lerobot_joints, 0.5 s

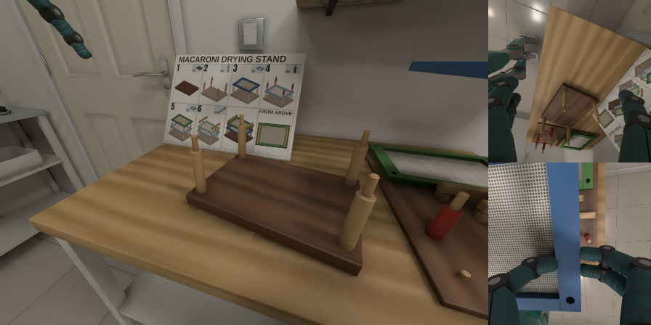R joints 36 103 -19 106 -74 86 -55, 389 -455 228, 12 6 -99, -23 -97 -9, 23, tips 0 -22 129, 12 18 130, -12 18 130. L joints 70 79 -37 96 -75 99 43, 454 323 262, 4 -24 -97, 99 10 1, 126, tips 0 75 145, 12 -74 147, -12 -74 147. Torso joints 481. Base. Head 7 29. Camera 198 10 242, 87 10 -48, 12 -99 0
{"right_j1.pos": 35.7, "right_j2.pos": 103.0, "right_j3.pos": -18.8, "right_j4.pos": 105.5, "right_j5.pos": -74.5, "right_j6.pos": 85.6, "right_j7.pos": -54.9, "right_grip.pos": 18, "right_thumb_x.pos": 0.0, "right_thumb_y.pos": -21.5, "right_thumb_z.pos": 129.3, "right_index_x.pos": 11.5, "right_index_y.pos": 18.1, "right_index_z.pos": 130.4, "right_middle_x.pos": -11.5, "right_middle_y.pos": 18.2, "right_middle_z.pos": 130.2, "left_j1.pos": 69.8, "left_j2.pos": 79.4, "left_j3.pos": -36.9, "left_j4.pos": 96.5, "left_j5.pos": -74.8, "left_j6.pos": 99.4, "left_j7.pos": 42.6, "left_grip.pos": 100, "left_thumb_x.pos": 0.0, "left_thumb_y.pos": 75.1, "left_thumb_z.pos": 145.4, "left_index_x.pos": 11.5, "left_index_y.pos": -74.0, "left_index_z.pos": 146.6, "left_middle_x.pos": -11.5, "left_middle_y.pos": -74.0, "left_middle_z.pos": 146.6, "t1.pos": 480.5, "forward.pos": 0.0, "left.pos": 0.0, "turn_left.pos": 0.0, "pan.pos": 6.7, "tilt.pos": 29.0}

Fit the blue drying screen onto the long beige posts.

{"right_j1.pos": 35.7, "right_j2.pos": 100.7, "right_j3.pos": -17.7, "right_j4.pos": 105.3, "right_j5.pos": -75.8, "right_j6.pos": 87.5, "right_j7.pos": -53.5, "right_grip.pos": 6, "right_thumb_x.pos": 0.0, "right_thumb_y.pos": -7.6, "right_thumb_z.pos": 120.4, "right_index_x.pos": 11.5, "right_index_y.pos": 6.5, "right_index_z.pos": 125.2, "right_middle_x.pos": -11.5, "right_middle_y.pos": 5.5, "right_middle_z.pos": 124.2, "left_j1.pos": 69.9, "left_j2.pos": 78.6, "left_j3.pos": -37.4, "left_j4.pos": 96.0, "left_j5.pos": -75.3, "left_j6.pos": 99.8, "left_j7.pos": 42.7, "left_grip.pos": 100, "left_thumb_x.pos": 0.0, "left_thumb_y.pos": 75.1, "left_thumb_z.pos": 145.4, "left_index_x.pos": 11.5, "left_index_y.pos": -74.0, "left_index_z.pos": 146.6, "left_middle_x.pos": -11.5, "left_middle_y.pos": -74.0, "left_middle_z.pos": 146.6, "t1.pos": 479.8, "forward.pos": 0.1, "left.pos": 0.1, "turn_left.pos": 0.0, "pan.pos": 6.6, "tilt.pos": 28.9}
